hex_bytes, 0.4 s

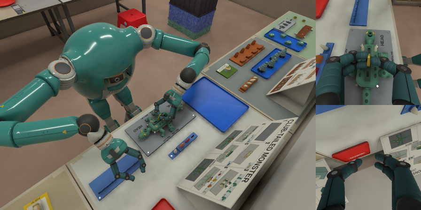R -58 645 196, 64 64 -42, 72 -31 62, 29, tips 0 -23 146, 12 23 146, -12 22 146. L 27 705 466, -52 69 -51, -68 2 73, 1, tips 0 10 128, 12 -8 130, -12 -8 130. Base. Camera 777, 2 79 61, 100 -3 0

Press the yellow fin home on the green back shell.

800800800800800800C5B8008008008008008008008008007A38078508127F5811FFF8007F67EE80080080080080080F800800800
